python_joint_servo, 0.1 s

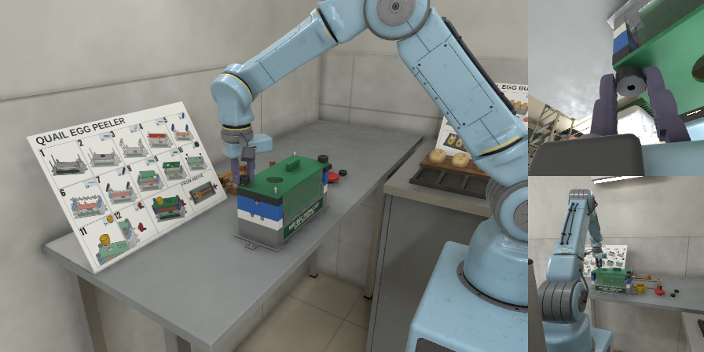R joints -14 34 2 90 -20 66 25, 592 145 152, 0 0 -100, -45 -89 0, 25. Torso joints 586. Base. Camera 109 756 474, 52 -77 -38, -83 -56 0
arm.servo_j([-0.248, 0.594, 0.031, 1.564, -0.341, 1.151, 0.439])
arm.gripper.move(0.025)
torso.move(0.586)
base.move(0.000, 0.000, 0.000)

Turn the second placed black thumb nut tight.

arm.servo_j([-0.327, 0.599, -0.102, 1.557, -0.252, 1.153, 0.862])
arm.gripper.move(0.000)
